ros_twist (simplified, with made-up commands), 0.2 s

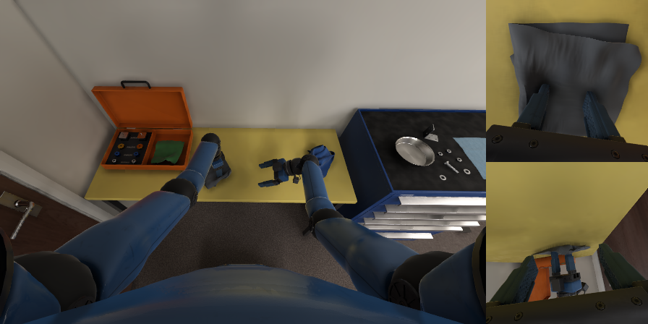R 555 -89 60, 6 82 -56, -100 8 0, 90. L 611 131 16, 0 0 -100, 89 46 0, 50. Base. Head 0 57. Camera 100 0 887, 54 0 -84, 0 -100 0

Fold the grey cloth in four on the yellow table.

right_twist: {linear: {x: 0.000, y: 0.000, z: 0.000}, angular: {x: 0.00, y: 0.00, z: 0.00}}
right_gripper: {position: 0.090}
left_twist: {linear: {x: 0.002, y: -0.031, z: 0.000}, angular: {x: 0.00, y: 0.00, z: -0.63}}
left_gripper: {position: 0.051}
cmd_vel: {linear: {x: 0.000, y: 0.000}, angular: {z: 0.00}}
head: {pan: 0.00, tilt: 0.00}
